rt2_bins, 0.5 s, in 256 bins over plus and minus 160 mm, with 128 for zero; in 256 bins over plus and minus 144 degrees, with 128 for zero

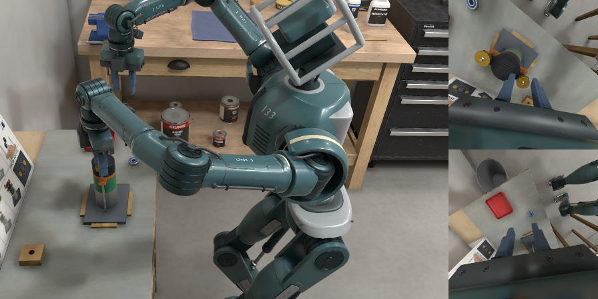R 489 -176 246, -1 0 -100, -97 23 1, 36. L 528 94 187, 0 0 -100, -36 93 0, 34. Base. Camera 356 1043 988, -11 -78 -61, -99 8 7

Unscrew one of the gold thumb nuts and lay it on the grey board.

0 128 128 128 128 128 128 173 128 128 128 128 128 94 206 128 128 128
